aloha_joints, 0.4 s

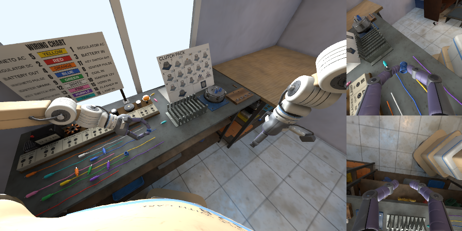R joints 110 42 -104 114 -83 12 27, 360 -281 950, -1 0 -100, -71 71 0, 24, tips 0 -21 146, 0 20 147. L joints 79 64 -106 116 -22 5 133, 385 179 888, 26 -72 -64, -95 -10 -28, 12, tips 0 13 146, 0 -16 146. Torso joints 492. Base. Head 8 49. Camera 99 11 1357, 64 9 -76, 14 -99 0
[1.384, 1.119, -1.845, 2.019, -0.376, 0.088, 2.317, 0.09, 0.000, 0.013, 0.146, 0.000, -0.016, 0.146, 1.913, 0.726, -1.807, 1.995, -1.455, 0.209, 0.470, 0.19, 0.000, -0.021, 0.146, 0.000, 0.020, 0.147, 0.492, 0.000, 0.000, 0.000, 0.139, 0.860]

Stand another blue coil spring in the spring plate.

[1.646, 1.008, -1.895, 1.933, -0.718, 0.276, 2.037, 0.00, 0.000, 0.006, 0.143, 0.000, -0.004, 0.142, 1.914, 0.726, -1.807, 1.996, -1.455, 0.209, 0.470, 0.19, 0.000, -0.021, 0.146, 0.000, 0.020, 0.147, 0.491, 0.000, 0.000, 0.000, 0.139, 0.861]
